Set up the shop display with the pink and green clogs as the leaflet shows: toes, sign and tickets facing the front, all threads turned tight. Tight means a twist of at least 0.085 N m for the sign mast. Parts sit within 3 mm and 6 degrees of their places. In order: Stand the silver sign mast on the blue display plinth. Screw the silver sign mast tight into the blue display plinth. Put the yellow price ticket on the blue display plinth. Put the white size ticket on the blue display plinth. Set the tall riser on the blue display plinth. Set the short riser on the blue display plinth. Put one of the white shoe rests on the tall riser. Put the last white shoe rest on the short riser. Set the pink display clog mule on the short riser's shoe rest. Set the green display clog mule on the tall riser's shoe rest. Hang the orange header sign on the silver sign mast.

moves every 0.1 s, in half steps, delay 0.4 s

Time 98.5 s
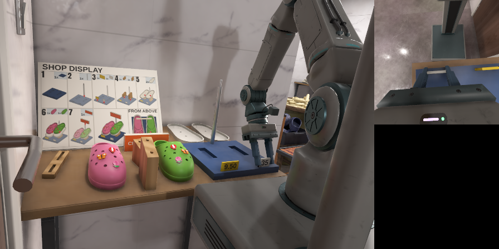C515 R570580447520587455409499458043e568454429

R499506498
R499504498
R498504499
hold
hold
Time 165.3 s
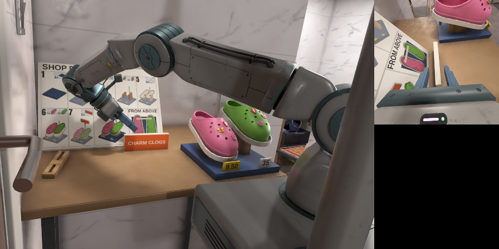C515 R460567469569567529540499408038e486500400

R512510505
R521518507e511486511
R525524510499498502500e516478520
R528528513e517482522
R528526511e514488521
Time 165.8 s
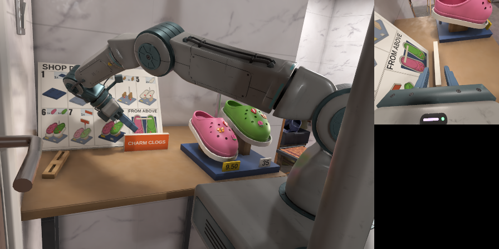C515 R461568469568567529540500408038e486500400

R524524510e514494521
R521520509e515494523
R516516506e511496518
R509508504e508498512
R504504501
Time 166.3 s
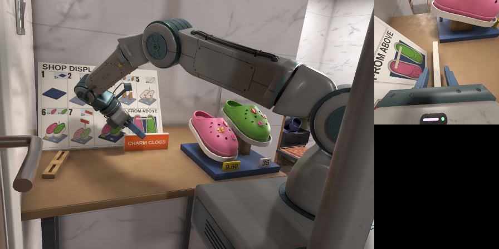C515 R468575472567568529540500408038e489496404

hold
hold
R500500500500500500462
hold
hold
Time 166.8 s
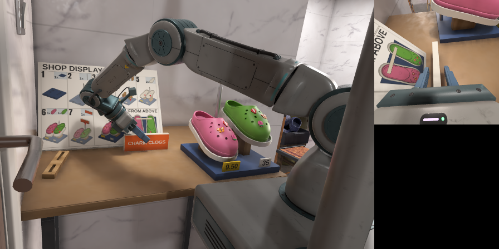C515 R470578473567568529540500408038e492495408

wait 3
R500498500
R500490500
R500476500e513482509
R505454503e518468512
R510436506
